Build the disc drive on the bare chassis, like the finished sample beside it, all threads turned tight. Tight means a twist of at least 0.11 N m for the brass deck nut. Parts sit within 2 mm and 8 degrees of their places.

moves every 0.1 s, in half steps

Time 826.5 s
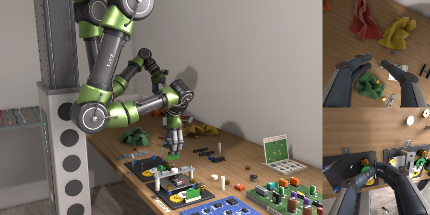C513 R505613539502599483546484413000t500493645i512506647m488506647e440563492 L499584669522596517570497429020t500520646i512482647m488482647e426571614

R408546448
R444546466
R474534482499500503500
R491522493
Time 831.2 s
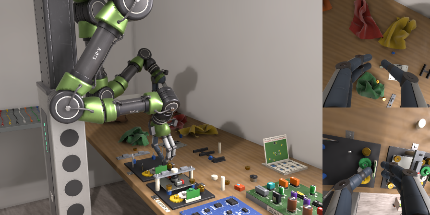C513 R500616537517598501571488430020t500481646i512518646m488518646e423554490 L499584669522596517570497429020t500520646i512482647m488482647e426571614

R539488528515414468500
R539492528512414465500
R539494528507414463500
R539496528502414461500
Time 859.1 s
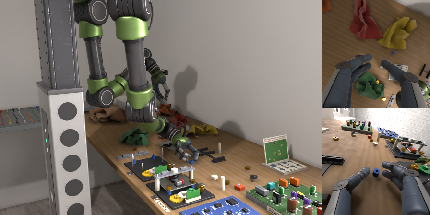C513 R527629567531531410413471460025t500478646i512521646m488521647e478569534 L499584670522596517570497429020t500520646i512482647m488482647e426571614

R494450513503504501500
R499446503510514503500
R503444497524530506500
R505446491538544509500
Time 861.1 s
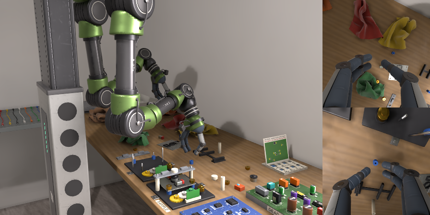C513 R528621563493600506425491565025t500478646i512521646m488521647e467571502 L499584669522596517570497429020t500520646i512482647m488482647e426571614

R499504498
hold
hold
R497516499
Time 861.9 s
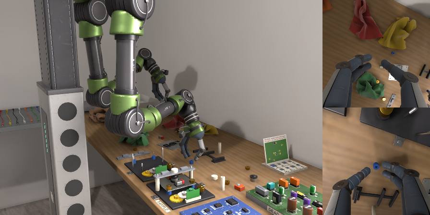C513 R528627563493600506425491565025t500478646i512521646m488521647e467571502 L499584669522596517570497429020t500520646i512482647m488482647e426571614

R499528498t500505500i500496500m500495500
R497518499i500495500m500494500
Rt500506500m500494500
Rt500506500i500495500m500494500
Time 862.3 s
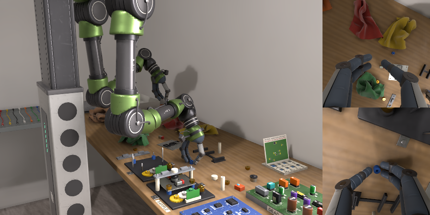C513 R527631563493600506425491565016t500483646i512517646m488516647e467571502 L499584669522596517570497429020t500520646i512482647m488482647e426571614

Rt500506500i500495500m500494500
Rt500506500i500495500m500494500
Rt500506500i500495500m500494499
Rt500501500i500495500m500498499
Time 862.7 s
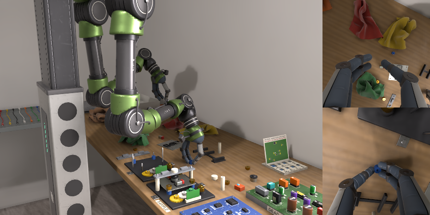C513 R527631563493600506425491565006t500488646i512512647m488511648e467571502 L499584669522596517570497429020t500520646i512482647m488482647e426571614

Rt500504498i500498499m500496498
Rt500505497i500498498m500495498
Rm500496498
Rt500504498
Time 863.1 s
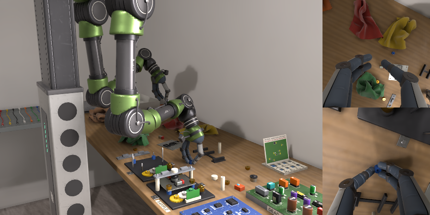C513 R527631563493600506425491565005t500489645i512512646m488511647e467571502 L499584669522596517570497429020t500520646i512482647m488482647e426571614

Ri500497499
hold
hold
R497476499501504497500
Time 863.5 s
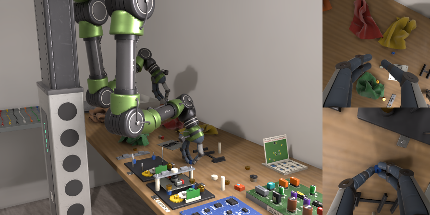C513 R527631563493600506425491565005t500489645i512512646m488511647e467571502 L499584669522596517570497429020t500520646i512482647m488482647e426571614

R492452497505510496500
R477432490513528489500
R461424483523548482500
R446432478535566480500
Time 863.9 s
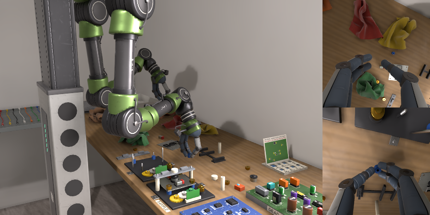C513 R525622562500599512434491574005t500489645i512512646m488511647e464570497 L499584670522596517570497429020t500520646i512482647m488482647e426571614

R438448475546576480500
R436464474551580486500
R436474474550582495500
R434482474544584508500
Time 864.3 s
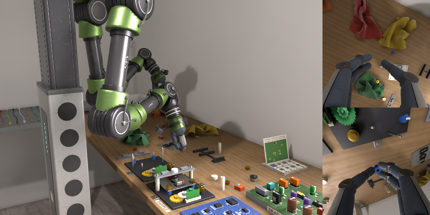C513 R515615559519592534469473591005t500489645i512512646m488511647e457565481 L499584669522596517570497429020t500520646i512482647m488482647e426571614

R431486473538586519500
R431490473533586530500
R430494474531586535500
R430498476529586540500
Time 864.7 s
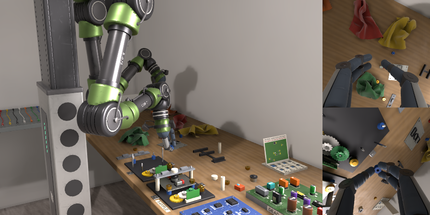C513 R504613555526587541519454586005t500489645i512512646m488511647e452560471 L499584669522596517570497429020t500520646i512482647m488482647e426571614

R430500476527586541500
R432500475520586546500
R433500477512584547500
R434502479502584549500
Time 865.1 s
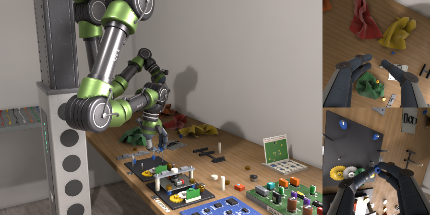C513 R493613551525589539567455559005t500489645i512512646m488511647e445555466 L499584669522596517570497429020t500520646i512482647m488482647e426571614

R434504481493584548500
R439506481483582545500
R441510482475578540500
R444516483467576530500
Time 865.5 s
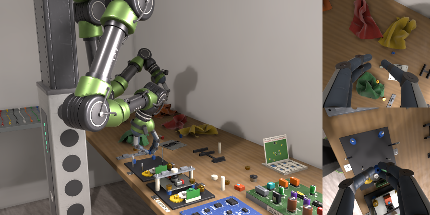C513 R483614547517596523595479522005t500489645i512512646m488511647e445554465 L499584669522596517570497429020t500520646i512482647m488482647e426571614

R447522486462570524500
R460526490469552514500
R476528492481534507500
R487522494
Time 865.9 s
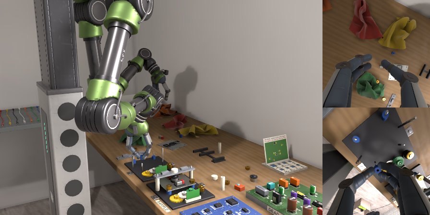C513 R476618545511599500599489492005t500489645i512512646m488511647e454556464 L499584669522596517570497429020t500520646i512482647m488482647e426571614

R495514498
hold
hold
hold
R500504500
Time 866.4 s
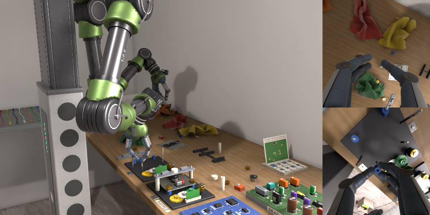C513 R475620544511599499599489489005t500489645i512512646m488511647e454556464 L499584669522596517570497429020t500520646i512482647m488482647e426571614

R502508499503500501500
R502508499
R500506500
R500508500
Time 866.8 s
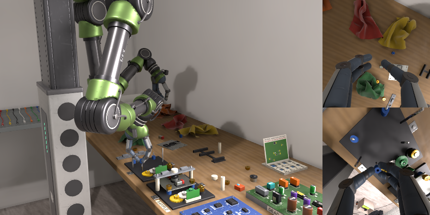C513 R476621545510599500599490489005t500489645i512512646m488511647e453556464 L499584669522596517570497429020t500520646i512482647m488482647e426571614

R500510500
R500510500
R500510500
hold
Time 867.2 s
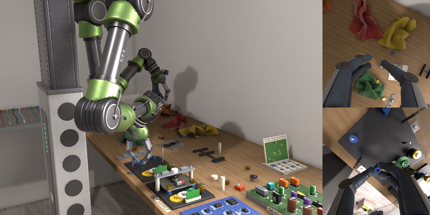C513 R476623545510599500599490489005t500489645i512512646m488511647e453556464 L499584669522596517570497429020t500520646i512482647m488482647e426571614

R497504499
hold
hold
hold
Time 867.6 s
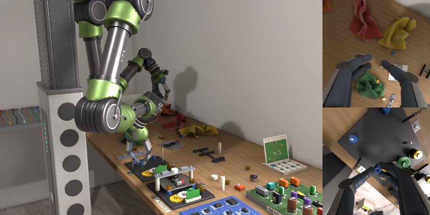C513 R476623545510599500599490489005t500489645i512512646m488511647e453556464 L499584669522596517570497429020t500520646i512482647m488482647e426571614

R499510498
R499520498
R500526500
R498526501
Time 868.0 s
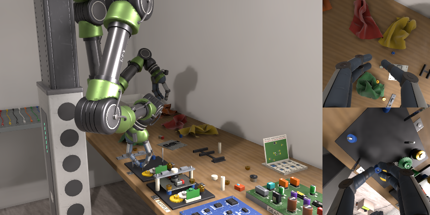C513 R476626544510599500599490489005t500489645i512512646m488511647e453556464 L499584669522596517570497429020t500520646i512482647m488482647e426571614

R498524501
R498520501t500503499m500497499
Rt500501500i500499500m500499500
R499506498t500499500i500501500m500501500
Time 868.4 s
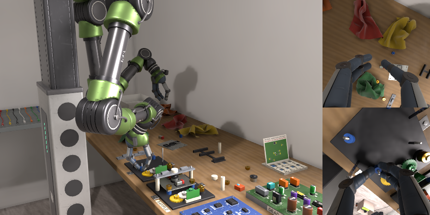C513 R476629545510599500599490489005t500489645i512513646m488511647e454557465 L499584669522596517570497429020t500520646i512482647m488482647e426571614

Rt500497500i500502500m500502500
Rt500496500i500503500m500503500
Rt500494501i500504500m500504500
Rt500492501i500505500m500506500
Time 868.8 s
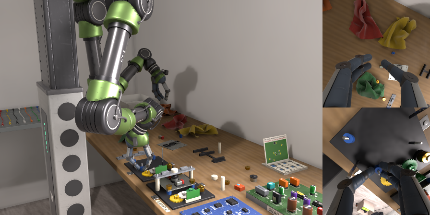C513 R476630545510599500599490489010t500488644i512516647m488514647e453557465 L499584669522596517570497429020t500520646i512482647m488482647e426571614

Rt500491501i500503500m500504500
Rt500491501i500501500
Rt500491502
hold
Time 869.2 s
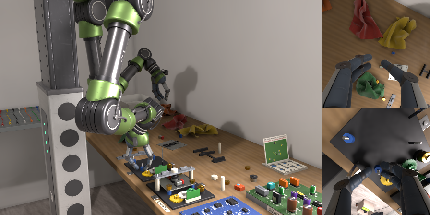C513 R476629545510600500599490489020t500481645i512518647m488518647e453557465 L499584669522596517570497429020t500520646i512482647m488482647e426571614

Rt500493502
hold
Rt500494502
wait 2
R497476499t500491502i500503500m500503500
R500448504
R510424526500504500500t500497501
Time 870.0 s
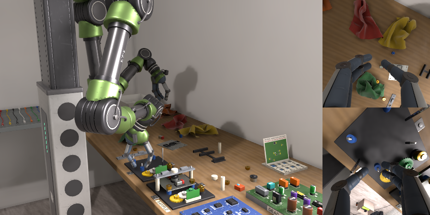C513 R476625545510600500599490489030t500473647i512520647m488520647e453557465 L499584669522596517570497429020t500520646i512482647m488482647e426571614

R521418554500508500500t500503499
R536436587500514500500t500505499
R547458615500518500500t500504499
R555480629500522500500
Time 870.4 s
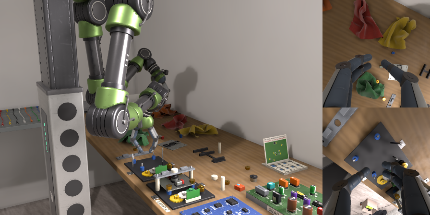C513 R482615559510600499598490481026t500477646i512521647m488521647e458563475 L499584669522596517570497429020t500520646i512482647m488482647e426571614

R561490637500522500500
R562494641500524500500
R563496643500524500500
R563496647500524500500
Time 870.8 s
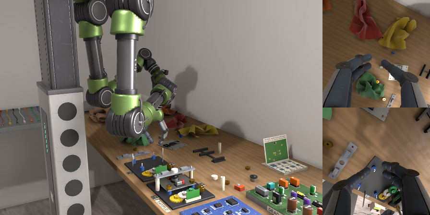C513 R492614583509600497594490468026t500478646i512521647m488521647e468570498 L499584670522596517570497429020t500520646i512482647m488482647e426571614

R563498649501524502500
R564498651503524501500
R563498649502524499500
R563496643502524499500
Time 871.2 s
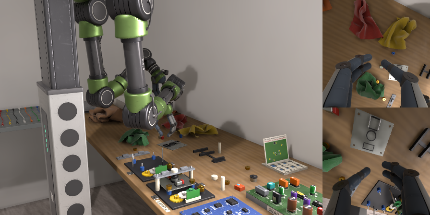C513 R502614608508600496589491456026t500478646i512521647m488521647e478571522 L499584670522596517570497429020t500520646i512482647m488482647e426571614

R559496638502524499500
R557498628502522499500
R552498621502520499500
R549500614502518499500
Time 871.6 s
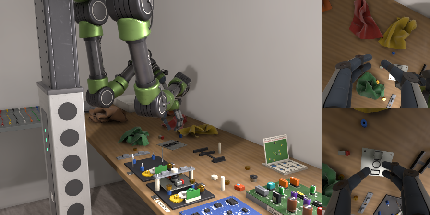C513 R512614630508600494583491445026t500478646i512521647m488521647e487566542 L499584670522596517570497429020t500520646i512482647m488482647e426571614

R546500606502518499500
R543500597502516499500
R539502588503514501500
R533512573503512501500
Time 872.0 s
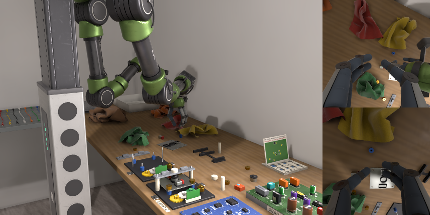C513 R518615647507600494577491437026t500478646i512521647m488521647e493557558 L499584670522596517570497429020t500520646i512482647m488482647e426571614

R527524558502510499500
R517532536
R507532517
R501524504
